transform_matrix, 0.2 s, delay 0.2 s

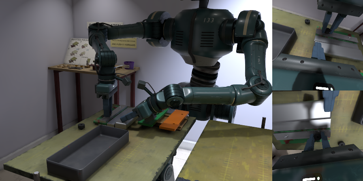R 509 -181 921, -1 0 -100, 94 35 -1, 23. L 522 -94 919, 18 -83 -52, -98 -20 -2, 0. Base. Camera 1254 423 1271, -81 -52 -26, -54 84 1
right matrix: -0.345 0.939 -0.006 0.509 0.939 0.345 -0.001 -0.181 0.002 -0.006 -1.000 0.921; gripper: 0.023
left matrix: 0.092 -0.979 0.182 0.522 -0.515 -0.203 -0.833 -0.094 0.852 -0.017 -0.523 0.919; gripper: 0.000
base: 0.000 0.000 0.000

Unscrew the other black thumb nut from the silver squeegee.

right matrix: -0.968 0.252 -0.010 0.511 0.252 0.968 -0.005 -0.181 0.008 -0.008 -1.000 0.920; gripper: 0.000
left matrix: 0.114 -0.980 0.165 0.520 -0.559 -0.200 -0.804 -0.090 0.821 -0.001 -0.571 0.893
